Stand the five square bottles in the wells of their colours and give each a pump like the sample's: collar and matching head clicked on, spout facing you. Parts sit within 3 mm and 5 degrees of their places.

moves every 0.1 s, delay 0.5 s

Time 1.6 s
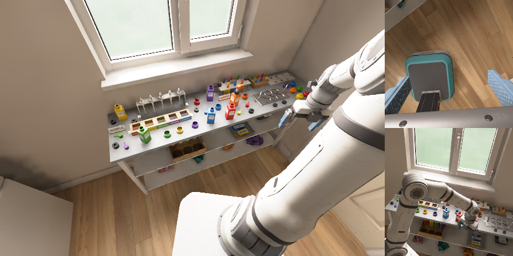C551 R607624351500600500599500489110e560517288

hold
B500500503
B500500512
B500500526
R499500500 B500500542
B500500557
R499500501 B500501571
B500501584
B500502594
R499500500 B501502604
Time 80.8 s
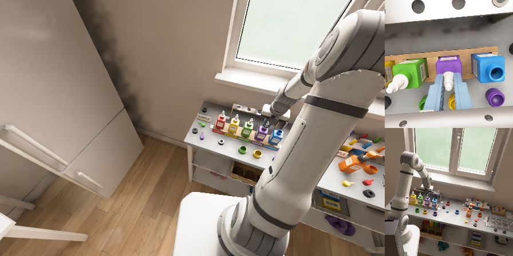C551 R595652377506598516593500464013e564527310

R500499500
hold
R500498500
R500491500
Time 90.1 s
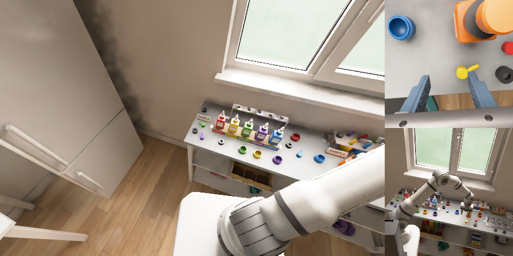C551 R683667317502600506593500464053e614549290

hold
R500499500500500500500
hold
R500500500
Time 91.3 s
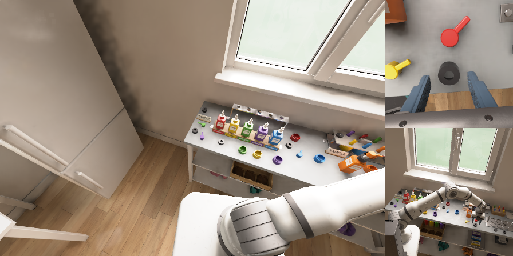C551 R704679302500600500593500464048e629569284

hold
R500499500500500500460
R500499500500500500460
R500500500500500500460
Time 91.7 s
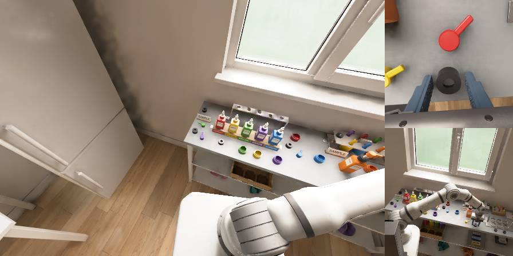C551 R704685302500600500593500464045e631572284

R500500500500500500465
hold
hold
R499495501
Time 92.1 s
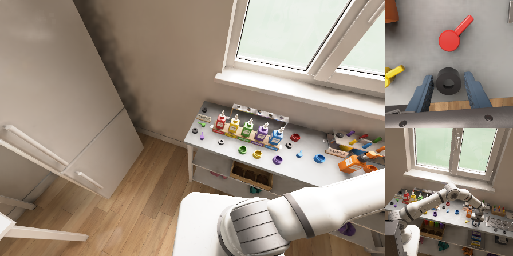C551 R704685302500600500593500464035e631572284

R497486502
R488476507
R474471516
R461470524
R454473529
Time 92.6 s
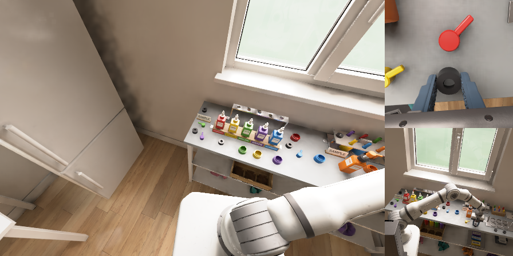C551 R704684302500600500593500464033e630572284

R452476531
R453477534
R453478535
R454479536
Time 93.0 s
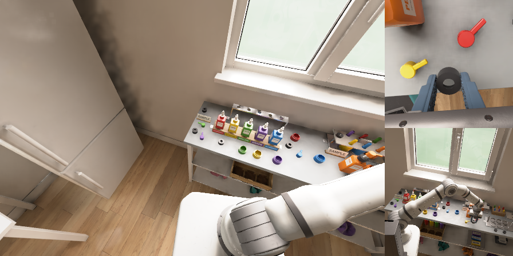C551 R697675306500600500593500463033e626563286

R454480537
R454480537
R453480537
R454480537
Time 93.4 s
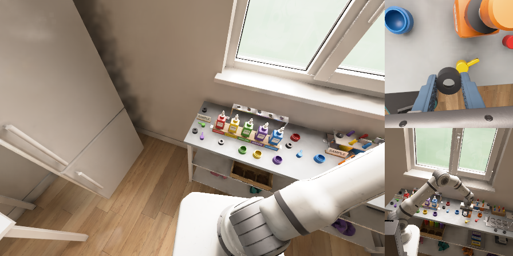C551 R677665320501600500593500463033e613548292

R454481537
R454481537
R454480537
R454480537
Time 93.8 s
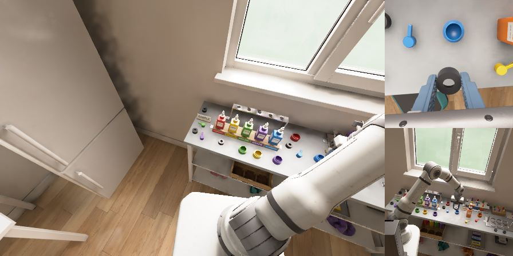C551 R657657335501600500593500463033e599538297

R454484536
R455488536
R461495530
R473502521
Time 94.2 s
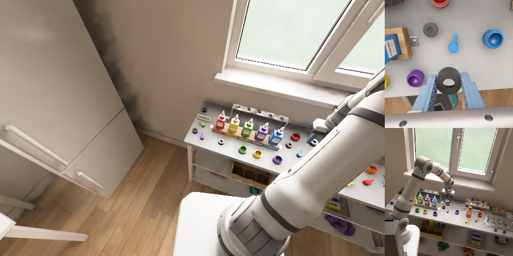C551 R635647352501600500593500464033e583530303

R485505512
R494504506
R498501502
R499500500
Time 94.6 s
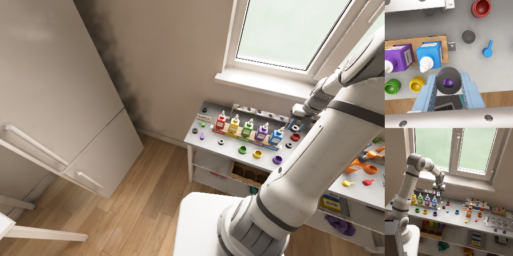C551 R619642365500600500593500463033e575528306

hold
hold
hold
R500508499
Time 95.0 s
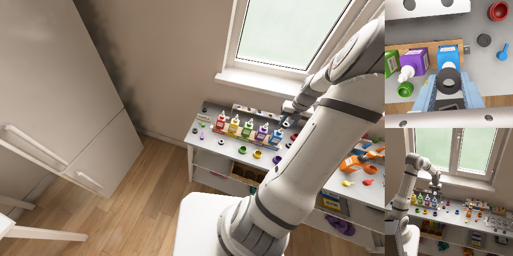C551 R613644370500600501593500463033e572529309

R500516499
R500522499
R500522500
R500520500
R500518500
R500515499
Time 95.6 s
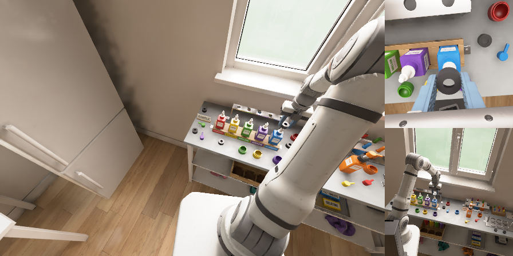C551 R613646370500600501593500464033e573530310

R500513500
R500511500
R500514500
hold
